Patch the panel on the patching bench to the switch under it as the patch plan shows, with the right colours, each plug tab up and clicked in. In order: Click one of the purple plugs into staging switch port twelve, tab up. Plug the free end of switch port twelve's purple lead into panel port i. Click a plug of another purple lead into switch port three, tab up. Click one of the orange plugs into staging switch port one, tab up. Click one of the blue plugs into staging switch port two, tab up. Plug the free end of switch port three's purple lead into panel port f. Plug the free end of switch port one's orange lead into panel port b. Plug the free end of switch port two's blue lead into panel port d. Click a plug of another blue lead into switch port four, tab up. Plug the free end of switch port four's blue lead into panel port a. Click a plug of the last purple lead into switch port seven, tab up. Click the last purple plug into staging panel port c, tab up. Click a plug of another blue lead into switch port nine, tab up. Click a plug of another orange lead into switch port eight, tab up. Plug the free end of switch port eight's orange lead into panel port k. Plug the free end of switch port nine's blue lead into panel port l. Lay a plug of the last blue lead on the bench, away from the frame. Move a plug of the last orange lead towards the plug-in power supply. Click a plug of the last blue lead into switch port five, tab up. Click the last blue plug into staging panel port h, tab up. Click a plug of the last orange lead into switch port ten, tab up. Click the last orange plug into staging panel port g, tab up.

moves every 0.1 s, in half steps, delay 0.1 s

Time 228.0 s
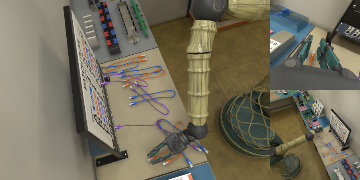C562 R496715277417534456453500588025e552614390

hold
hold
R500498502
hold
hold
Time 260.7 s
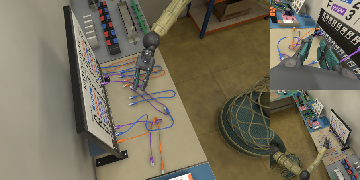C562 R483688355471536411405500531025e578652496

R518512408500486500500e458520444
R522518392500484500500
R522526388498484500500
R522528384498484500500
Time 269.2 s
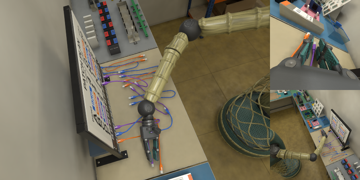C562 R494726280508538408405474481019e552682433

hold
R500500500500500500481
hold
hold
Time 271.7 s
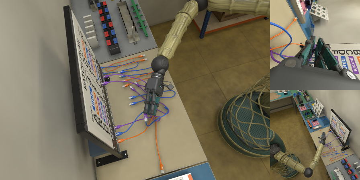C562 R494690327474517405461408495010e571677482

R490426584496506550500e552528556
R490434580498512544500e546506554
R490444568498518534500e538482550
R494464542500518518500e520468532
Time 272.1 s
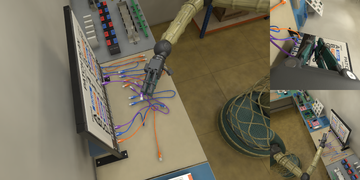C562 R492674347461504408496400497010e584677498

R498484516500512506500e506468516
R498496506500508502500e500466510
R498496512500508500500
R500492510500508500500
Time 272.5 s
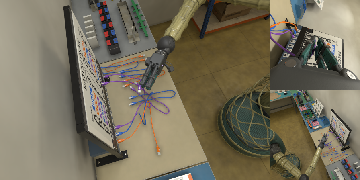C562 R491671350454502411499400498010e585670501

R504492504500506500500
R502496504500506500500
R498496510500508500500
R498496514502508500500
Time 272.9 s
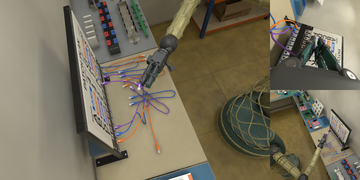C562 R492670351449502414499400499010e585659503

R498494512502508502500
R500494510500508502500
R500496510500508500500
R498494512500510500500
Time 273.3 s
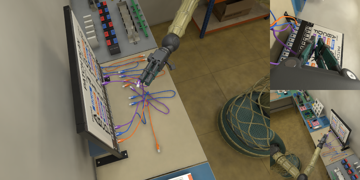C562 R491669354445501417500400498010e585654504

R496488520500518500500
R496486530500526500500
R496484534500530500500e510474508
R492480540500538500500e508482506
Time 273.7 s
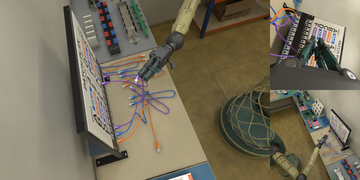C562 R490667360431501428500400499010e587646506

R488476550500546500500e504486502
R486476554500550500500
R484478550500552500500
R476492522500550500500
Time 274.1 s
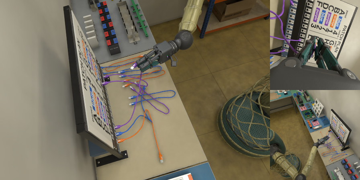C562 R487662371410501455499400500010e587644505

R466510484500546500500
R456530446500540502500
R454544418500536502500
R452550404500532502500
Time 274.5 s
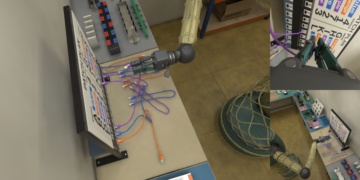C562 R480666366402501480499400499010e575642492

R452554398500530502500e410520338
R450554400498528502500e426526344
R452550408498524500500
R456542420498516500500
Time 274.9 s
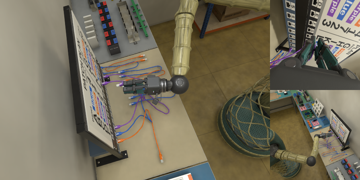C562 R467679344400500504500400500010e553645453

R464534438498508500500
R470528456e484524444
R480518472e494520470
R488512482
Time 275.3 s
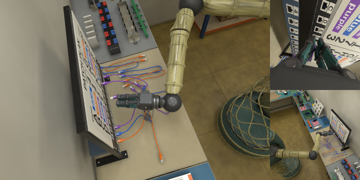C562 R460685334400500509500400500010e549649440

hold
R498500496
hold
R500500502
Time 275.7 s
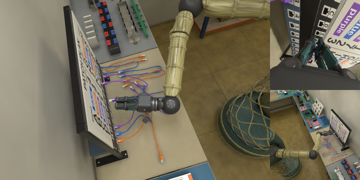C562 R459686333400500508500400500010e549650439

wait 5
R500498498
hold
R502498496
R502498496
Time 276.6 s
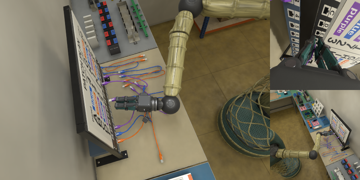C562 R459686333400500508500400500010e549650439

hold
hold
R498498498
R494498496
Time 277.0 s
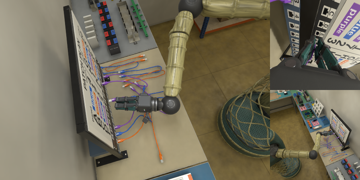C562 R459686333400500508500400501010e549650438

R490498494
R488498494
R488498496
R490500496
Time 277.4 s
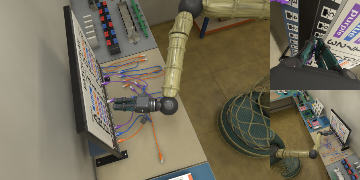C562 R456685332400500508500400500010e549650437

R492500496
R492500496
hold
R498498498
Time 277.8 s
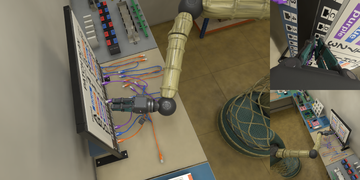C562 R455685332400500508500400500010e548650436

R498498498500500500500
hold
hold
hold
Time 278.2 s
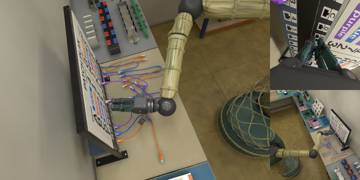C562 R455685332400500509500400501010e548650436

hold
R494498498
R490498496
hold
